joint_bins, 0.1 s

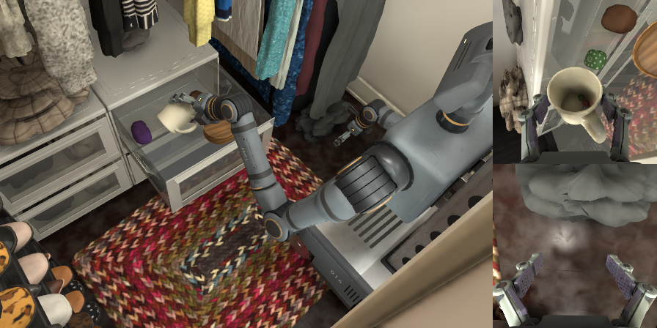R joints -17 11 100 13 -68 -1, 388 -260 55, 25 4 -97, 5 -100 -3, 106. L joints 16 16 116 -2 -81 -57, 613 326 417, 76 26 -60, -49 -38 -78, 77. Torso joints 111. Camera -84 706 1378, 39 -37 -85, -61 -79 6

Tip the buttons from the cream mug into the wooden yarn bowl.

128 128 128 128 128 128 255 129 123 124 129 124 115 114 128
